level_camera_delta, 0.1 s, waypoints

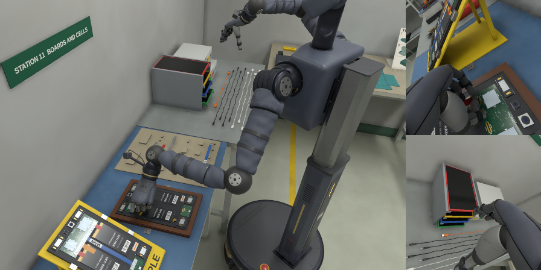R 156 528 1400, 0 100 0, -67 0 74, 96, tips 15 -12 123, 21 106 124, 4 106 125, -13 107 122, -28 104 102. L -202 926 737, -13 99 3, 24 1 97, 4, tips 18 -32 106, 19 -59 109, 7 -44 67, -10 -42 60, -21 -40 54. Base. Camera 957, 3 61 79, 100 -5 0

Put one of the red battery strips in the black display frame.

R500500501 L501501499500500500496t500498498i501505498m500500500r501500500l501500502 B500500500
